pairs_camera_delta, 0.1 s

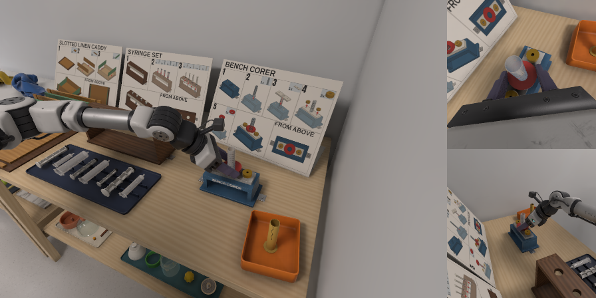R 22 48 669, 70 47 54, 21 59 -78, 57. Base. Camera 529, -1 -80 -60

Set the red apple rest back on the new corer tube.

position x=-1 y=+1 z=+2 rotation rx=+0.0 ry=-0.1 rz=+0.0 grip=-10
